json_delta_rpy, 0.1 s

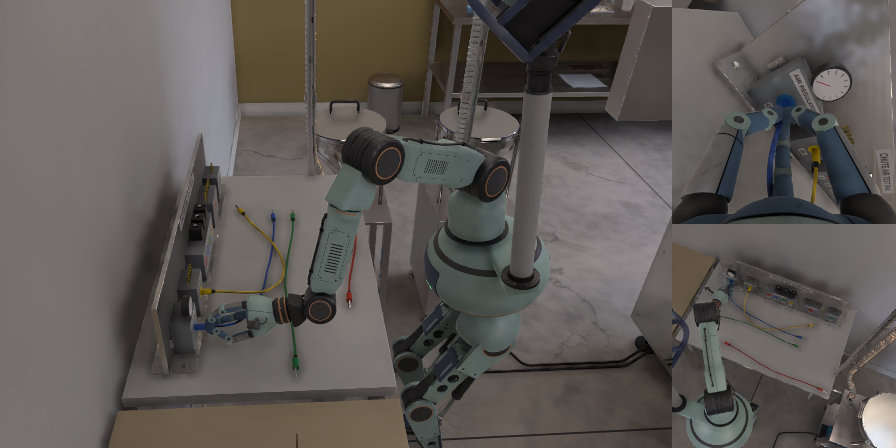R 625 277 908, 98 0 -22, 11 -86 49, 0, tips 0 -7 145, 3 1 144, -13 5 145. Base. Camera 437 1266 1856, -7 -82 -57, -100 7 2

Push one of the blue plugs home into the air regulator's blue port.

{"arm": {"position": {"x": -5.4, "y": -0.5, "z": 0.0}, "grip": 0.17, "thumb": {"thumb_x": 0.0, "thumb_y": -11.6, "thumb_z": 8.8}, "index": {"index_x": 10.0, "index_y": 7.0, "index_z": 13.0}, "middle": {"middle_x": -9.0, "middle_y": 5.0, "middle_z": 11.0}}}
